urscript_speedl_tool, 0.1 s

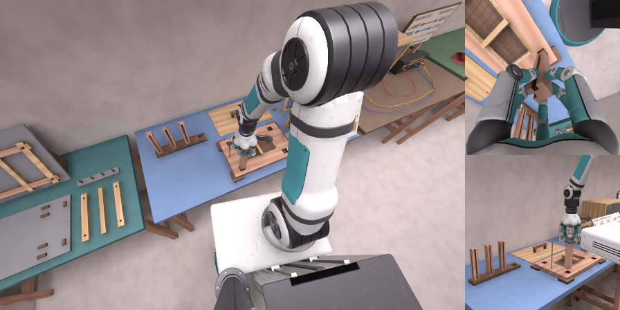R 55 719 435, 0 100 0, -91 0 -42, 23, tips 0 -22 147, 19 -5 145, 8 16 145, -9 15 145, -19 -6 146. Base. Camera 937, 0 87 50, 100 0 0

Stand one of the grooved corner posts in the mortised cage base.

speedl(in_tool([0.000, -0.007, 0.051, 0.00, 0.01, -0.04]), a=5)
rq_move(243)
set_thumb([0.000, 0.000, 0.000])
set_index([0.000, 0.000, 0.000])
set_middle([0.000, 0.000, 0.000])
set_ring([0.000, 0.000, 0.000])
set_little([0.000, 0.000, 0.000])
set_base([0.000, 0.000, 0.00])
